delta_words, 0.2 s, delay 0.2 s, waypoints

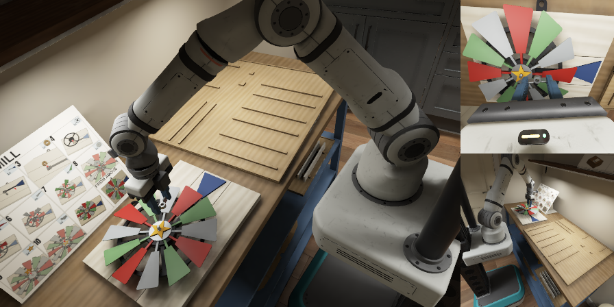R -254 626 488, 0 100 -1, 43 0 90, 37. Base. Camera 744, -9 70 71, 99 13 0

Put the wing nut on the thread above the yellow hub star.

R left 11 down 9 near 33 ccw 6 close 37
